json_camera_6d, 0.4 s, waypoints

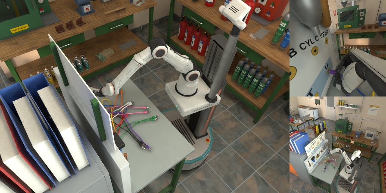R -448 60 1688, -55 77 32, -58 -63 52, 0, tips 23 56 156, 26 75 157, 10 63 89, -14 61 80, -31 59 72. Base. Camera 1409, 1 -64 -77
{"arm": {"position": [-0.448, 0.060, 1.688], "rotation": [-0.598, -0.101, -0.795, -0.581, -0.630, 0.516], "gripper": 0.000, "thumb": [0.023, 0.056, 0.156], "index": [0.026, 0.075, 0.157], "middle": [0.010, 0.063, 0.089], "ring": [-0.014, 0.061, 0.080], "little": [-0.031, 0.059, 0.072]}, "base": [0.000, 0.000, 0.000]}

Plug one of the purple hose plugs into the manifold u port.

{"arm": {"position": [-0.451, 0.062, 1.685], "rotation": [-0.589, -0.101, -0.802, -0.587, -0.628, 0.510], "gripper": 0.000, "thumb": [0.027, 0.079, 0.142], "index": [0.031, 0.054, 0.144], "middle": [0.010, 0.064, 0.090], "ring": [-0.014, 0.061, 0.080], "little": [-0.030, 0.059, 0.072]}, "base": [0.000, 0.000, 0.000]}
